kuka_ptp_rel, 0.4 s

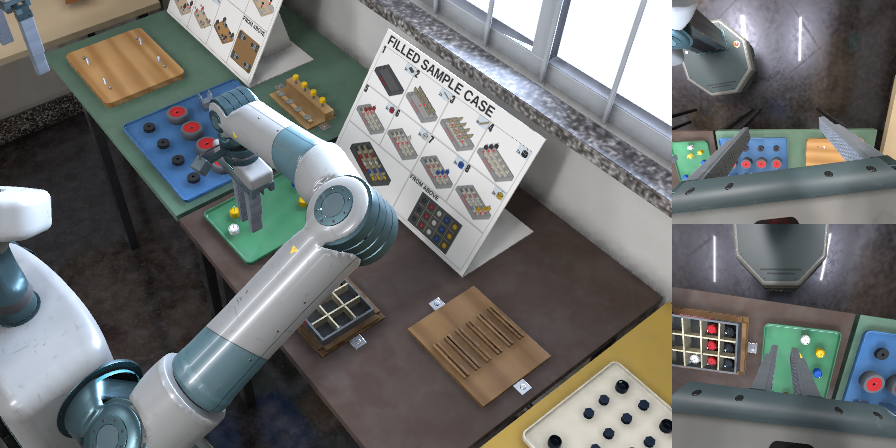R joints 124 14 -102 104 -59 80 -88, 491 21 68, 0 0 -100, 14 99 0, 24. L joints 14 136 6 98 138 -102 10, 352 505 276, 0 0 -100, 0 100 0, 128. Torso joints 379. Base. Camera -54 -776 1093, 47 49 -74, 71 -70 -1

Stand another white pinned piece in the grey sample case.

R: PTP_REL {A1 -1.06, A2 -3.41, A3 0.28, A4 -1.57, A5 -0.67, A6 -0.93, A7 1.81}
L: PTP_REL {A1 -0.03, A2 0.10, A3 0.08, A4 0.04, A5 0.07, A6 0.02, A7 0.07}
